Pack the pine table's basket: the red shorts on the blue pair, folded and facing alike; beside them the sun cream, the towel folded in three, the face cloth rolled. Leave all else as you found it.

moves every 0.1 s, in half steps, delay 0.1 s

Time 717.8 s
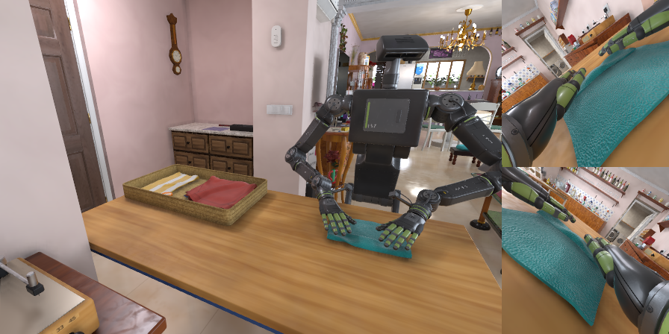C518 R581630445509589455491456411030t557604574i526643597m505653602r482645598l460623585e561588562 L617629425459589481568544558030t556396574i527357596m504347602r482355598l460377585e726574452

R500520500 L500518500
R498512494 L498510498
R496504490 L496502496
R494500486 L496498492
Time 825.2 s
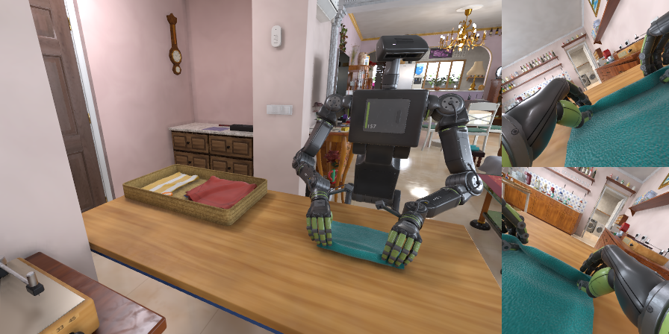C518 R562617418505585447463452420016t515531624i521563625m504562625r488562622l473565609e567589540 L598617399444570456537569562006t515463624i521442625m504441625r488446622l472444609e703591466

L502496502502500500500
R502496502498500502500 L502494500510500496500t500501500i500499500r500498500l500498500
R502496504496500504500 L502492500520500488500t500504500i500497500m500498500r500494500l500494500
R504496506494498502500 L502492502524500484500t500506501i500495501m500497501r500493499
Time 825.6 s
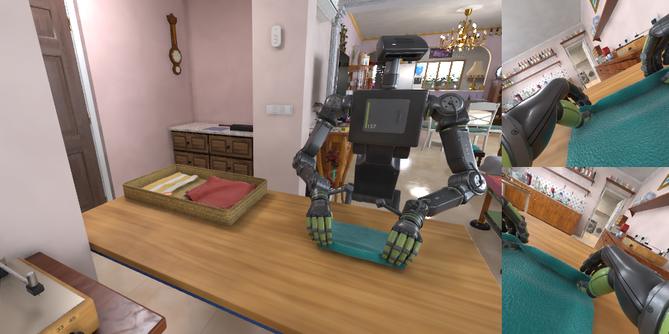C518 R562617419504584446464451421017t515531624i521563625m504562625r488563622l473565609e567589540 L598617399445573459538565566007t515463624i521442625m504441625r488445622l472443609e704589464

R504496506494498502500 L502494502524500486500r500493500l500493500
R504496508496500502500 L504496504520500490500l500495500
R506496508 L504494508514500492500i500499500m500499500
R504496506498500502500 Lt500501500r500499500
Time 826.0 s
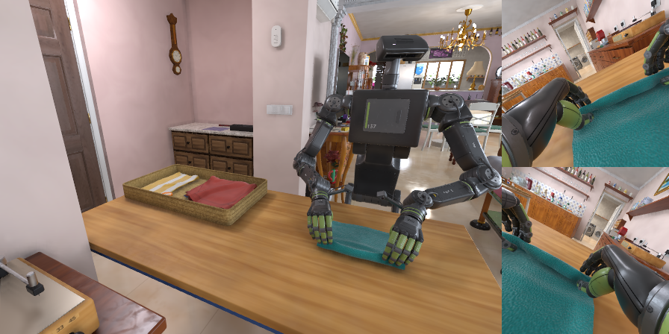C518 R563617420503583444465448422017t515531624i521563625m504562625r488563622l473565609e568591542 L599617400453583472543550575016t515468625i521437626m504438626r488437622l472436609e705581454

hold
hold
hold
R502496504506502496500t500494500i500506500m500506500r500506500l500506500 L502496504506502496500t500506500i500495500m500494500r500494500l500494500
R502494508512502494500 L504494506514502492500e500472472
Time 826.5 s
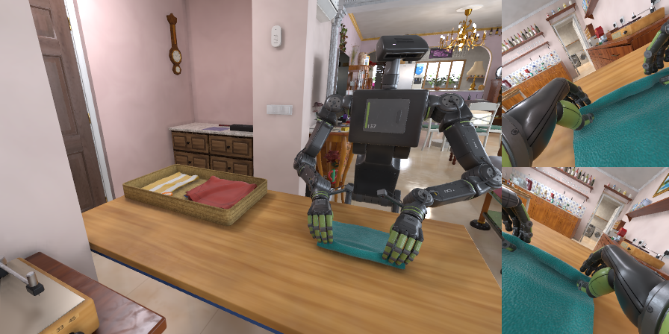C518 R563616420502582443466447422017t515531624i521563625m504562625r488563622l473565609e569591543 L599616400454584473544548576017t515469625i521437626m504437625r488437622l472435609e706580453

R502494508514500494500e474482492 L504492506516500490500
R504494508514500492500i500501500r500501500l500501500e474480490 L504492508516500490500
R504494510518500490500 L504492510516502490500
R506494512522500490500 L506494512518502490500
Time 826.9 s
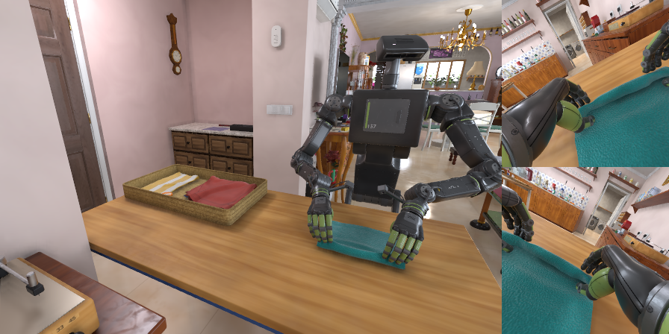C518 R564616422506587451462457418028t515525624i521568625m504568625r488569622l473571609e565588542 L600616402460590483547537580028t515475625i521432626m504431625r488431622l472429609e706575448

R506494512522500490500 L506494514520500490500
R508494512522500490500 L506492512518500490500
R506494510520500492500 L506494510516500490500
R504494508516500494500 L506496508514500492500
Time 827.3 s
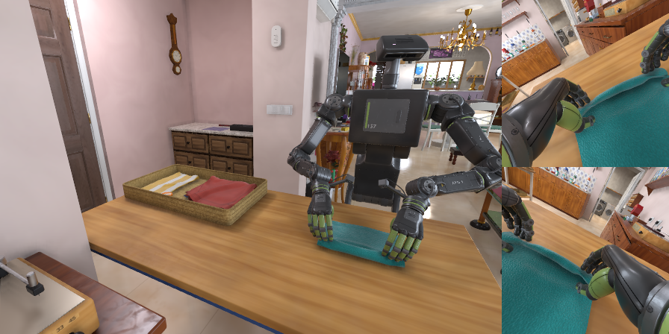C518 R565616424514593466459474413028t515525624i521568625m504568625r488569622l473571609e560584539 L601615404467594495550522584028t515475625i521432626m504431625r488431622l472429609e705570444

R502496508514500494500 L506496508512500492500
R504494508514500494500 L506494510512500492500
R506496510514500494500 L504494512512500492500
R506496510512500494500 L506496512512500494500
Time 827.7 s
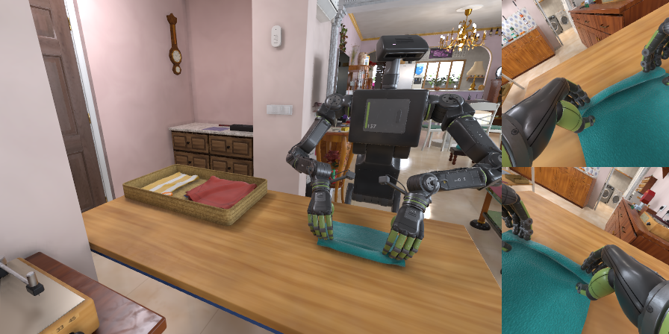C518 R566615426518596477458486410028t515525624i521568625m504568625r488569622l473571609e559582536 L602615406473596505551510585028t515475625i521432626m504431625r488431622l472429609e704567442

R504496506508500496500 L504496508508500496500
L502496504
hold
hold
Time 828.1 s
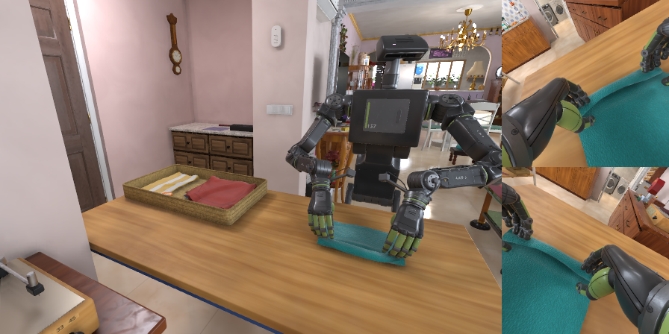C518 R567615428521596483458493410028t515525624i521568625m504568625r488569622l473571609e558581534 L603614408476597510551504586028t515475625i521432626m504431625r488431622l472429609e703566441

R502498504504498500500 L504498504502500500500e498492494
R504498508506498498500 L504500508504500498500
R506498508506500498500 L504498508504498498500
R504496508506500498500 L506500510504498498500
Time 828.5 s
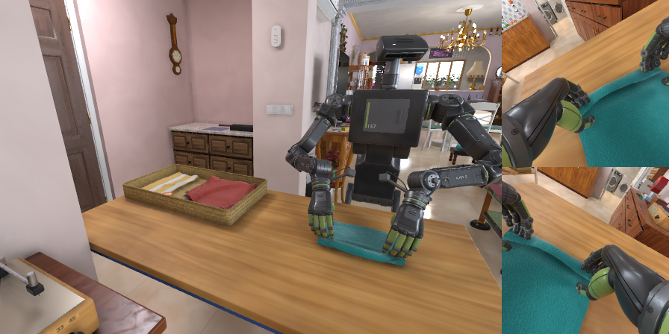C518 R567615428522596485459495409028t515525624i521568625m504568625r488569622l473571609e558580534 L604615409477597512551502586028t515475625i521432626m504431625r488431622l472429609e703565441

R504486504
R502478502502500500500
R500474500
R498474500 L500498502
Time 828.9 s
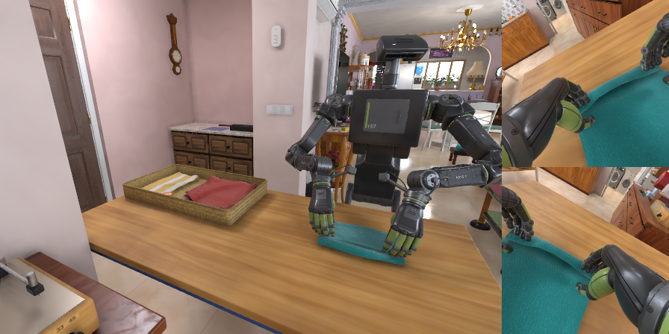C518 R568613429523597488459499409028t515525624i521568625m504568625r488569622l473571609e557579533 L604615410477597513551500586028t515475625i521432626m504431626r488431622l472429609e703565441

R500480502492494504500
R504488504484486508500
R506494508480484510500
R506494508480484510500
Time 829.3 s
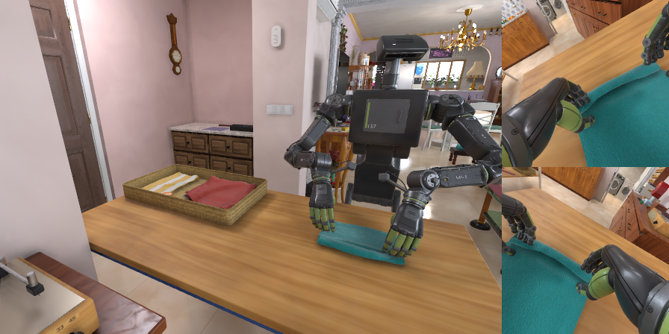C518 R568609429520597484463492407028t515525624i521568625m504568625r488569622l473571609e556579535 L604615410477597513551500586028t515475625i521432626m504431625r488431622l472429609e703565441

R504494506480484512500 L502498502
R504492506482484512500
R504494506482484510500
R504494506480484510500
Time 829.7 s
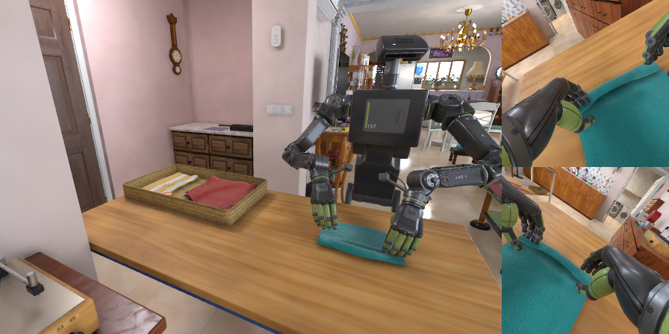C518 R568608430514595472476476406028t515525624i521568625m504568625r488569622l473571609e554580541 L604615410477597513551500586028t515475625i521432626m504431625r488431622l472429609e703565441

R502494506480484510500
R504492506480484510500
R504494506480484510500
R504494506482486508500
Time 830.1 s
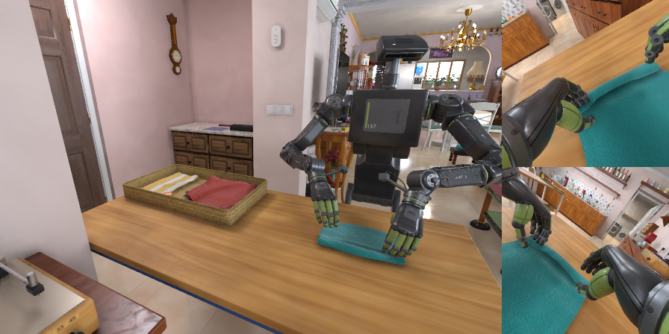C518 R569607430511591460490461409028t515525624i521568625m504568625r488569622l473571609e552580547 L604615410477597513551500586028t515475625i521432626m504431626r488431622l472429609e703565441

R502496504490492506500
hold
hold
hold
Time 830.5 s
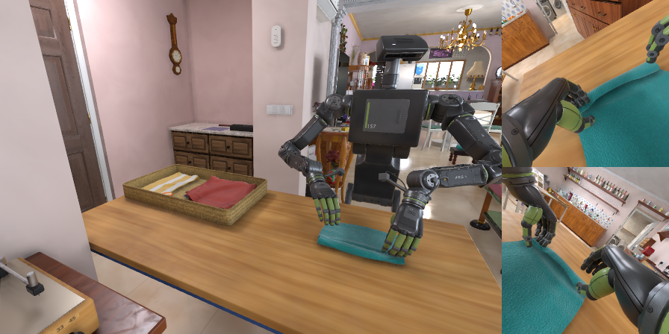C518 R569606430510588453498453412028t515525624i521568625m504568625r488569622l473571609e551579549 L604615410477597513550500586028t515475625i521432626m504431626r488431622l472429609e703565441

hold
Ri500501500
Rt515505500i501510501m500505502r500501500
Rt540525492i502533498m499526504r499512502l499504500
Rt550544477i504556486m499558496r498533501l494518498
R502498502t536558461i504558476m500569482r496559488l490536490
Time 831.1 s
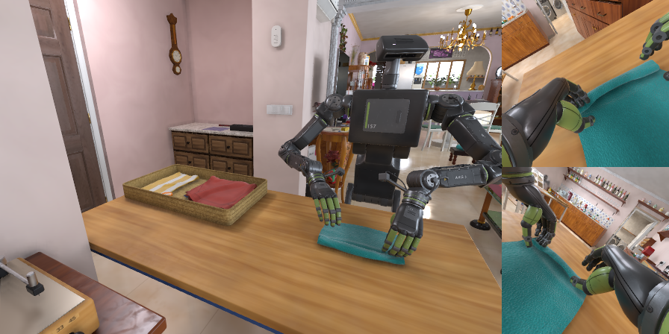C518 R569606430510588453498453412035t543537622i522589626m504584629r487576623l472573609e551579549 L604615410477597513551500586028t515475625i521432626m504431626r488431622l472429609e703565441

Rt502559455i503539477m501555475r496557480l490543480
Rt489538470i502519485m501526482l493533479
Rt491517486i501509492m500510491r499514489l497516487
Rt493505497i501505495m500505494r500506493l499506493
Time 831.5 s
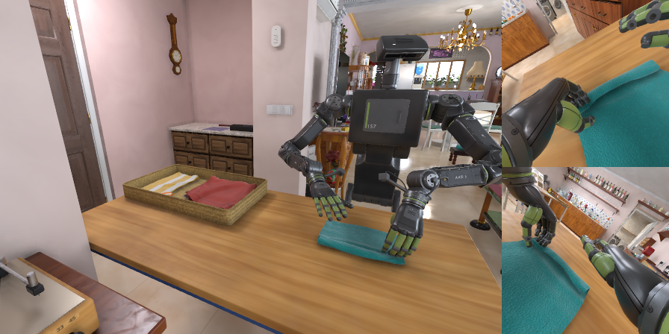C518 R569606430510588453498453412029t560601576i526640601m504649607r483638605l461619589e551579549 L604615410477597513551500586028t515475625i521432626m504431626r488431622l472429609e703565441

Rt496503498i500501499m500502498r500501499l500500499
Rt496502499i500501499m500502498r500502498l500500499
Rm500501500r500502498
Rm500501499r500502498l500500501
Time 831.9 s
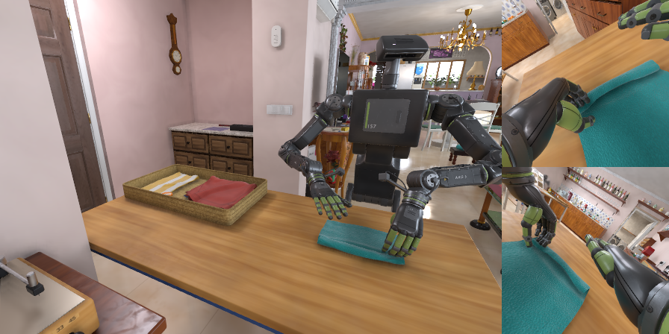C518 R569606431510588453498453412029t556604573i527643597m504653603r483641602l460621587e551579549 L604615410477597513551500586028t515475625i521432626m504431626r488431622l472429609e703565441

Ri500501499m500501499r500502498
Rr500502498l501500500
Rm500501499l500501499
Rl500500499
Ri500501499m500501499r500501499l499501498
hold
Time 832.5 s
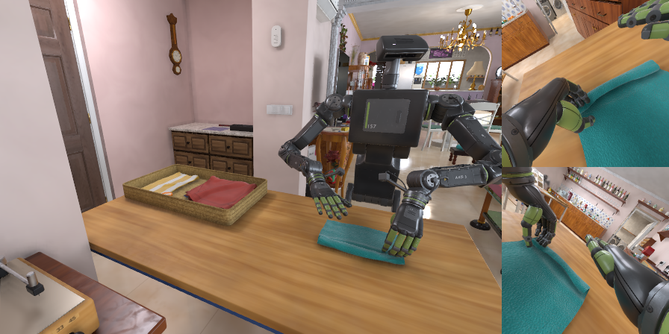C518 R569606431510588453498453412029t555604574i527644596m504653604r483644598l461622586e551579549 L604615410477597513551500586028t515475625i521432626m504431626r488431622l472429609e703565441

Rl500500501
Rm500501499r500501499l500500501
Ri500501499
Rl500501499
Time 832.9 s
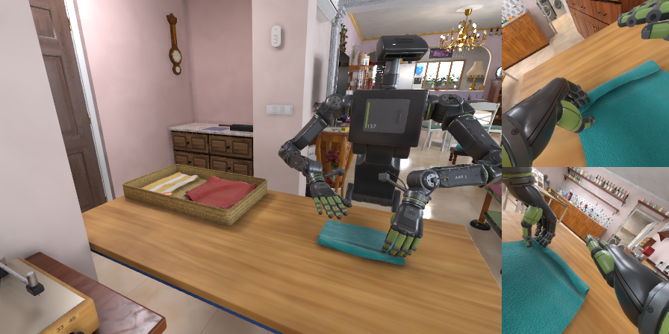C518 R569606430510588453498453412030t555604574i527645595m504653603r482645597l460622586e551579549 L604615410477597513551500586028t515475625i521432626m504431626r488431622l472429609e703565441

Rm500501499r500501499
hold
Ri500501499
Rm500501499r500501499l500501499
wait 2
R506526496m500501499
R510554492i500501499r500501499l500500499
R510568492
